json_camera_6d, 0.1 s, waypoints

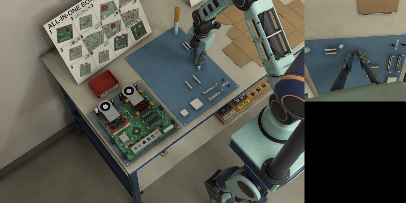R 196 -188 1776, 2 47 88, 76 57 -31, 24. Base. Camera 1521, -2 -47 -88
{"arm": {"position": [0.196, -0.188, 1.776], "rotation": [0.650, -0.676, 0.347, 0.760, 0.569, -0.315], "gripper": 0.024}, "base": [0.000, 0.000, 0.000]}

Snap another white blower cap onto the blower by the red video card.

{"arm": {"position": [0.196, -0.188, 1.776], "rotation": [0.650, -0.681, 0.338, 0.760, 0.567, -0.318], "gripper": 0.024}, "base": [0.000, 0.000, 0.000]}
